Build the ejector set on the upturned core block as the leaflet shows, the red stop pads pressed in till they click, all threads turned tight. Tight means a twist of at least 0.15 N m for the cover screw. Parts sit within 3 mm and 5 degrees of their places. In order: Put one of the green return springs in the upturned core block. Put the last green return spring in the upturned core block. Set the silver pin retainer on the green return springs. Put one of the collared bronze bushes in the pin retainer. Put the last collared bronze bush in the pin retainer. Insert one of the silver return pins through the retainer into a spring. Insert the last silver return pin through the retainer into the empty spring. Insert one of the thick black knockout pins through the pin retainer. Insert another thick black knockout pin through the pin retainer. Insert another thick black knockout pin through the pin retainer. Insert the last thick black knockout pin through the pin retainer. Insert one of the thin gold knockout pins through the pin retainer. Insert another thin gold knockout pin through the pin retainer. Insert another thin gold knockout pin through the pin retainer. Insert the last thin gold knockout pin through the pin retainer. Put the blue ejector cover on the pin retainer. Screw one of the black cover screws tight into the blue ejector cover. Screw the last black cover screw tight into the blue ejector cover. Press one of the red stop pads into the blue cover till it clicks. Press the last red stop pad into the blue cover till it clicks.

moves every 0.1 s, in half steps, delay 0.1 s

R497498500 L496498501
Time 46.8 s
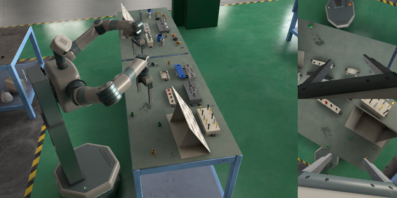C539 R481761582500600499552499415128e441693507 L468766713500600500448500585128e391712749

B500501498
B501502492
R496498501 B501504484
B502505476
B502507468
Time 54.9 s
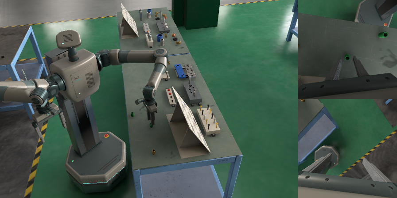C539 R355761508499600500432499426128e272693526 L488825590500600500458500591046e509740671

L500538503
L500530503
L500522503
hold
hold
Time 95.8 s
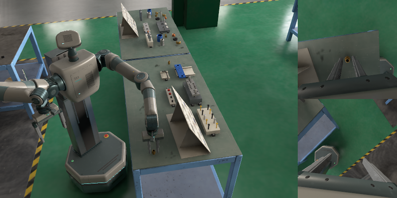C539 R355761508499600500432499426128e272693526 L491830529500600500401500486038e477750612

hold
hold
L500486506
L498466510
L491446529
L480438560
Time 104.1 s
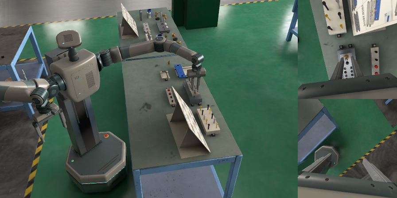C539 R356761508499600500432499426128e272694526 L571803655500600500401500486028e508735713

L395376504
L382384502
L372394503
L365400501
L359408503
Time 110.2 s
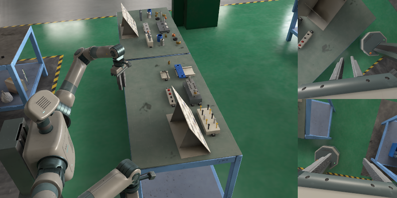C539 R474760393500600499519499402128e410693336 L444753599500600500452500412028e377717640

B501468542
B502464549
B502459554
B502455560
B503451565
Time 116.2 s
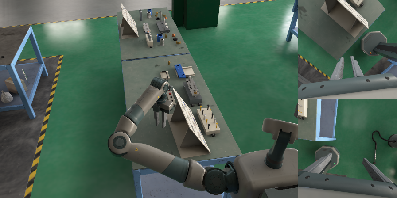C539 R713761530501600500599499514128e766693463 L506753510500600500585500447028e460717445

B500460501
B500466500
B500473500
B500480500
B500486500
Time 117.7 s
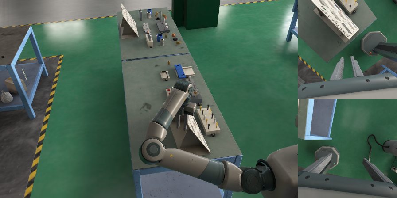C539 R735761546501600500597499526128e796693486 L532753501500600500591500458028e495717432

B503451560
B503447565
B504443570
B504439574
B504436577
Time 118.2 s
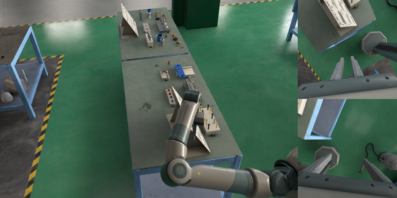C539 R728761569501600500588499547128e801693525 L540753480500600500598500479028e520717405

B504434580
B505432583
B506430585
B506429586
B506428587
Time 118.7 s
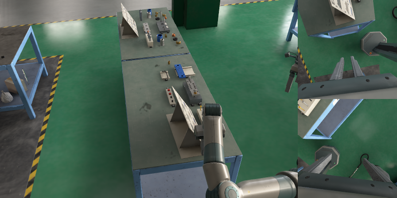C539 R713761597501600500571499570128e795693576 L559753457500600500600500509028e561717378

B506428588
B506428587
B505430585
B505431584
B505433582
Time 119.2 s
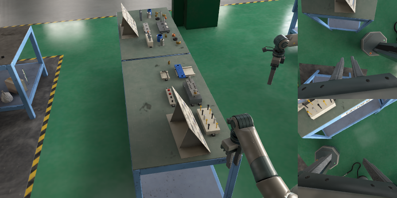C539 R688761621501600501545499589128e772693626 L586753440500600500592500540028e612717365

B505435579
B504438575
B504441571
B504445567
B503450562
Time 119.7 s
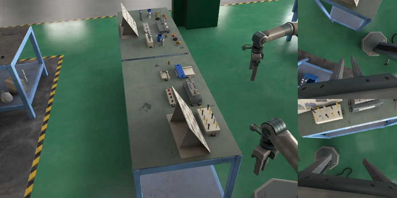C539 R660761634501600501518499598128e740693663 L613753432500600500577500564028e660717368

B502454556
B502458550
B502463545
B501469539
B500475531
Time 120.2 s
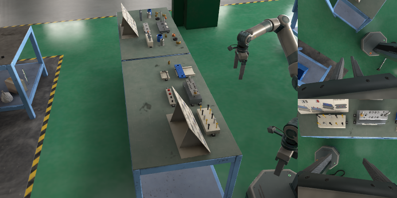C539 R639761638500600501498499600128e711693683 L633753431500600500562500578028e691717377

B500480524
B500486517
B500492510
B500496503
B501494500
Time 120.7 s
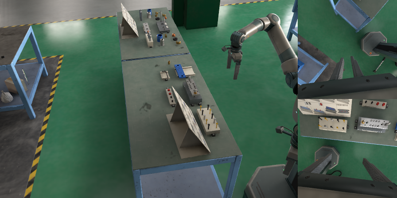C539 R630761639500600501490499600128e699693689 L641753432500600500556500583028e704717383

B502488500
B502480500
B502472499
B503465499
B504458499
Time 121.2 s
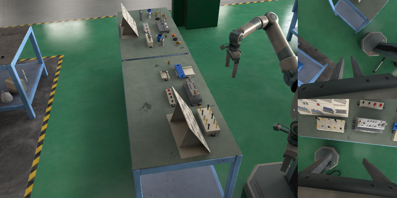C539 R628761645500600501490499600128e697693697 L640753438500600500556500583028e702717391

B505452499
B505446500
B506442500
B506437499
B506434498
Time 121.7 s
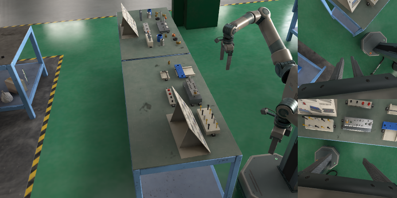C539 R623761672500600501490499600128e692693722 L635753464500600500556500583028e697717416

B507430499
B507428499
B507426499
B507426499
B507427499
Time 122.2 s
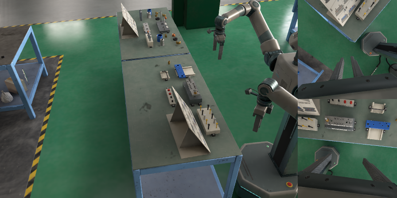C539 R617761709500600501491499600128e686693759 L627753502500600500556500583028e689717453

B507428499
B507429499
B507431499
B506435499
B506440499
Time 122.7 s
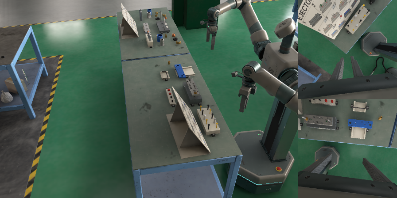C539 R610761747500600501491499600128e679693796 L619753539500600500557500582028e682717491

B505444499
B505449499
B504455500
B504462500
B503469500
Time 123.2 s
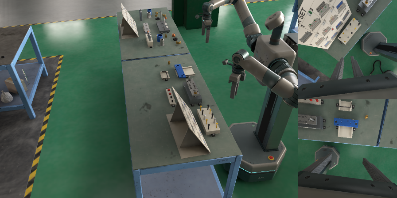C539 R605761776500600501491499600128e675693825 L614753568500600500557500582028e676717519

B502476499
B501484499
B501492500
hold
hold
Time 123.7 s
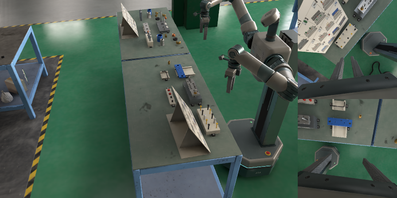C539 R603761787500600501492499600128e673693836 L612753580500600500557500582028e674717530

hold
hold
hold
hold
hold
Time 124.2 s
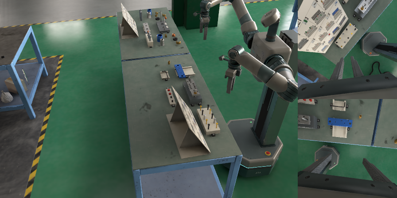C539 R603761786500600501492499600128e673693836 L612753579500600500557500582028e674717530

R502496499498502501500
R502496499496504501500
R500494500493506504500
R498492501491508505500
R497490500487512506500
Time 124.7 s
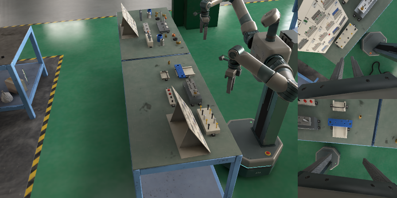C539 R603760786500600499493501600128e673694837 L612753579500600500557500582028e674717530

R496486498485514508500e517518514
R493484498483516507500e520522517
R493482498480518507500e521526518
R492480499475520508500e524534521
R489478499474522510500e525542526
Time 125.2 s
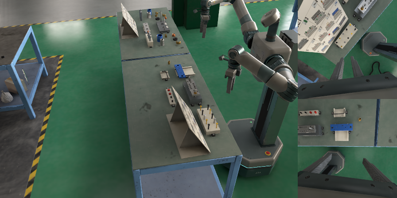C539 R602758786494599489502511599128e677699840 L612753579500600500557500582028e674717530

R486476499470524511500e525546526
R486474499468526509500e524552527
R484472500465526509500e524556527
R481472503465528509500e520560525
R480472507464528508500e518562524
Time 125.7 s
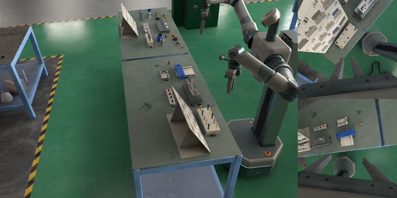C539 R599754786484594470518532593128e683709846 L612753579500600500557500582028e674717530

R477476510464528505500e513568524
R473480515464528505500e508572522
R470486521464530502500e504574520
R467494526465530499500e499574517
R464502529468530496500
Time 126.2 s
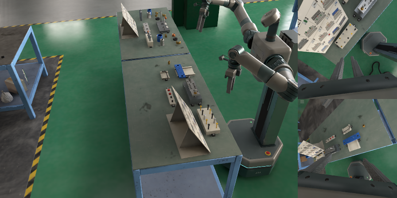C539 R594749789473584452533555577128e686723851 L612753579500600500557500582028e674717530

R461512531471530494500
R460520533474528491500
R457528533474528488500e477568507
R451534529477528486500
R449540524477526483500
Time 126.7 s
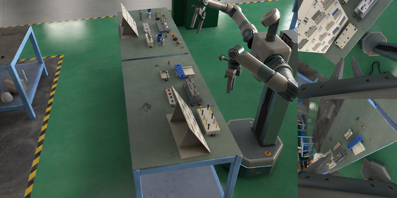C539 R585752795466574442550567555128e684737853 L612753579500600500557500582028e674717530

R445544516479524482500e452566497
R441546509479524482500e448558492 Le500496500
R439544500481522482500e441552490
R435540490483520480500e432548485
R432538483486518481500e425542481
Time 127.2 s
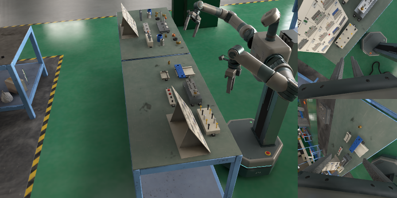C539 R574761799464568437566567534128e675750852 L612753579500600500557500582028e674716530

R429534474487518479500e422532478
R428532470492518478500e422524475
R430526463493516480500e417512472
R430522460496516480500e417506469
R429516456499514480500e413496464
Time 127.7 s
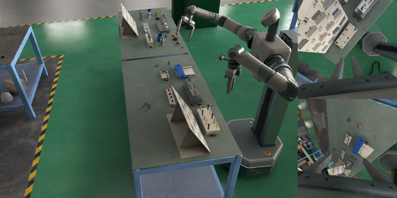C539 R559768795466568435579558520128e659756848 L612753579500600500557500582028e674716530

R431512454503514482500e417488463
R431506451504514483500e418482460
R435502450507514483500e419470459
R439498452510512484500e419462456
R446496454512510484500e424456455
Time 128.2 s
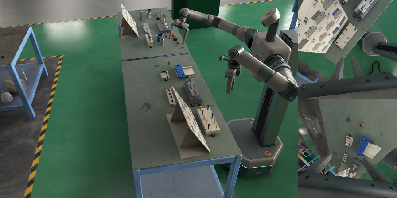C539 R545771786470572438588547512128e643754840 L612753579500600500557500582028e674716530

R453496456515508484500e428450451 Le498496501
R460500458520506483500e431448449
R470502463522504483500e437440449
R478504469525502483500e442434449
R486502475527502482500e447434448
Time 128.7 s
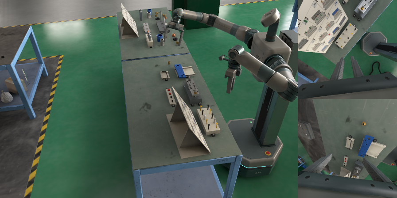C539 R535772777477582447593534512128e629744831 L612753579500600500557500582028e674716530

R494502484530500482500e451434447
R498500491530500482500e455436446
R502496499529498485500e465438451
R504492507528500486500e470440454
R505486512528500486500e475440453
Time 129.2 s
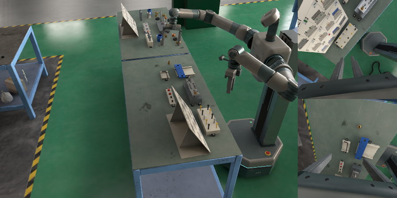C539 R533773773488592464597519517128e620731822 L612753579500600500557500582028e674716530

R507480517526502488500e476440454
R507476520526504490500e479444457
R507474523525504492500e487444461
R505472524523504493500e487448461
R507470526522504494500e490452464
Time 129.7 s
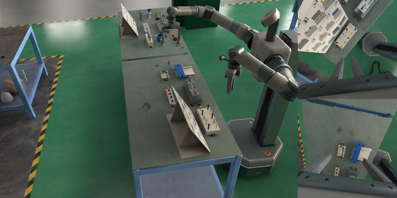C539 R534769776495598481598508518128e617720814 L612753579500600500557500582028e674716530

R507470523519506494500e491458465
R507472523517506495500e492464470
R507474520516504497500e493468474
R506474519513504497500e495474476
R506478516511504498500e496478480
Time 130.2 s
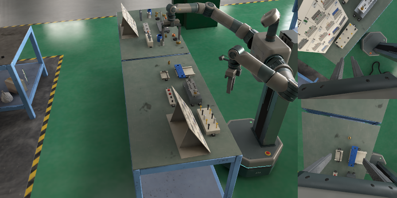C539 R534764781499600494599502515128e616711809 L612753579500600500557500582028e674716530

R506482513e495482483
R506488510507502499500
hold
R504494505
hold
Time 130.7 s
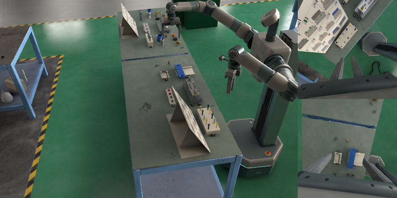C539 R535761783500600500599500514128e616707806 L612753579500600500557500582028e674716530

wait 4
R504496499
hold
hold
R504498502
hold
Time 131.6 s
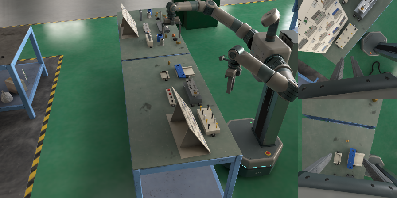C539 R535761783500600500599500514128e616707806 L612753579500600500557500582028e674716530

hold
R501524507500500500460 L493514504500508500500
R498554515500500500460 L480534507500518500500
R493596525500500500460 L459564514500534500500
R488628535500500500460 L442586522500548500500
R486650539500500500460 L429608525500558500500
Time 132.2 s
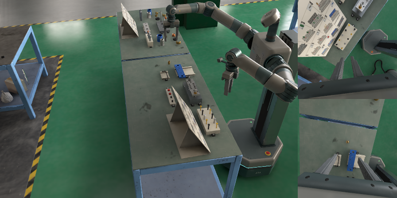C539 R535770786500600500599500514072e616710808 L608759580500600500566500575028e672718530

R486660542498500501481e487572522 L423618527500564500500
R487662540 L423622527501566502500
R489660539 L426616525500564503500
R492648536 L432606522500558503500
R492630531 L441592520500550503500e445530522
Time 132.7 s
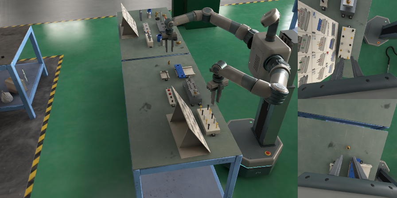C539 R531802794500600500599500514038e614724813 L592783585501600500591499541028e660725533

R494606524 L451576517501540502500e455526518
R498584515 L464560513501532502500e462520517
R499560508 L475542508501524502500e474514512
R501540504 L484526506500516503500
R501522502500500500500 L491512502
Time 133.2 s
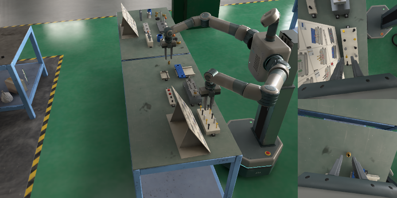C539 R530822798500600500599500514038e612735814 L584796588501600500599499516028e652730536

hold
L500502500
hold
hold
hold
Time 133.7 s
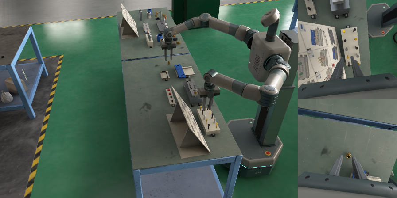C539 R530824798500600500599500514038e612737813 L582798588500600499599500514028e651730537

R507514502
R511530504
R511536504
R510532502
R506518500
hold
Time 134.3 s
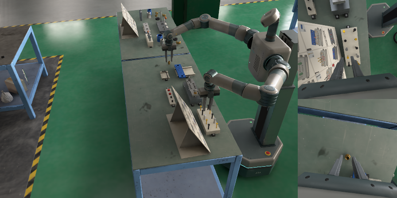C539 R531829798500600500599500514038e612739814 L582798588500600500599500514028e651730537

hold
hold
R503498500500500500462
hold
hold
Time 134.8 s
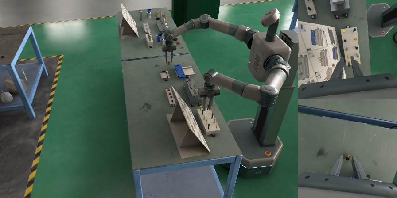C539 R531830798500600500599500514021e612740814 L582798588500600500599500514028e651730537

hold
R502494499
R503476497
R505452490
R515432466
R526420435e505450496
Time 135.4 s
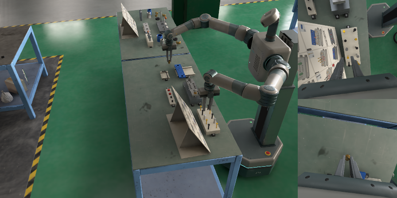C539 R532826798500600500599500514017e613739815 L582798588500600499599500514028e651730537

R541420398
R548422370
R555430353
R559436345
R562442343e480452456
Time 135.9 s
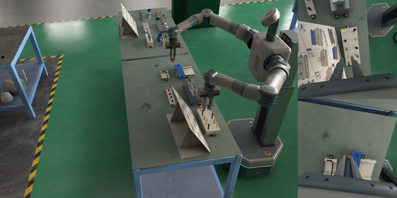C539 R539811776499600500599501514017e614728814 L583798588500600500599500514028e651730537

R562444340e474450446
R562448340e469454437
R562452337e467454428
R562458337 L503498500
R562460337
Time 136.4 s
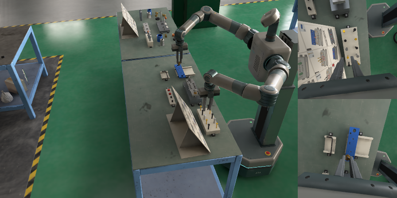C539 R551801744500600500599500514017e610718805 L582798588500600500599500514028e651730537

R562464340
R562468343e463464397
R556476355
R551482370
R541494395
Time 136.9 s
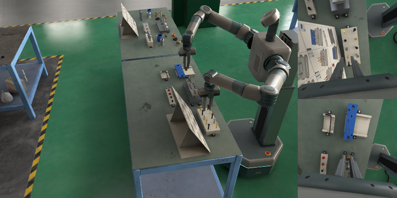C539 R562795712500600500599500514017e603710786 L583798588500600500599500514028e651730537

R532504419
R520516450
R513518475
R505514493
hold
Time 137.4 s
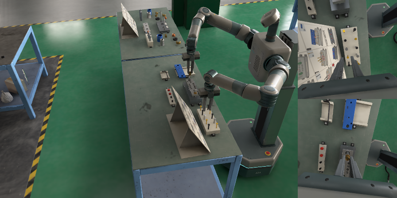C539 R567796699500600500599500514017e600709775 L583798588500600500599500514028e651730537

R501502502
hold
hold
R503504503
R504510505
R504514505
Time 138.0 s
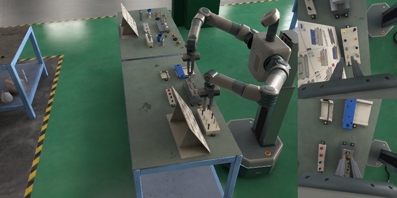C539 R567797698500600500599500514017e599710775 L583798588500600500599500514028e651730537

R503518503
R503520503
R503524503
R503532503
R501538502e491518492
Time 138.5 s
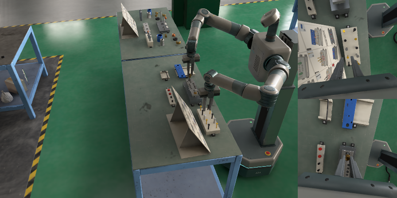C539 R567802699500600500599500514017e598711775 L583798588500600500599500514028e651730537

R501536502
R501530502
R501526502
R501524502
R501522502
